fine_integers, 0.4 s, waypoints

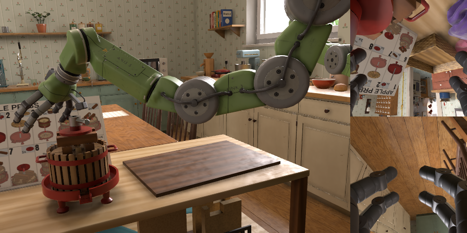R 548 -466 281, 36 -21 -91, 50 86 0, 26, tips 19 -21 146, 18 21 146, -18 21 147, -18 -21 146. L 648 566 255, 59 31 -74, -47 89 0, 109, tips 19 65 147, 18 -60 148, -18 -64 147, -18 64 147. Base. Camera -209 774 413, 77 -60 -21, -62 -78 -4
54840,-46562,28098,7093,26307,-1503,2583,1868,-2091,14637,1842,2092,14645,-1842,2089,14660,-1842,-2100,14648,64823,56562,25535,-5799,23506,2225,10879,1854,6477,14652,1842,-6002,14755,-1842,-6404,14667,-1842,6414,14651,0,0,0

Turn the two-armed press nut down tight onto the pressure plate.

54801,-46649,28081,7095,26309,-1494,2610,1869,-2066,14706,1842,2156,14714,-1842,2072,14657,-1842,-2109,14643,63401,50931,25492,-5805,23467,2240,11432,1852,6407,14644,1842,-6521,14649,-1842,-6355,14655,-1842,6374,14640,2,0,-5
